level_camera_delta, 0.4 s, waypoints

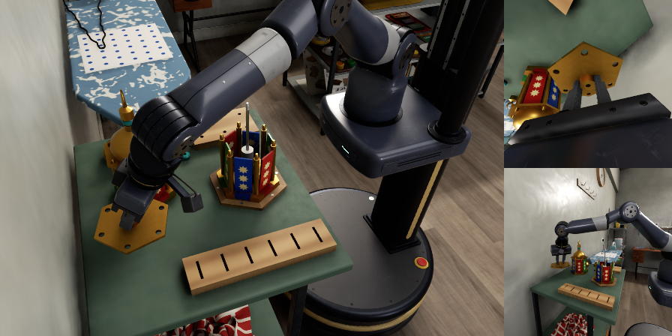R -204 551 469, -40 91 10, -25 0 -97, 26. Base. Camera 683, 0 68 73, 100 0 0

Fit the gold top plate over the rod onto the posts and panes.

R540408542500490500474 B500500500
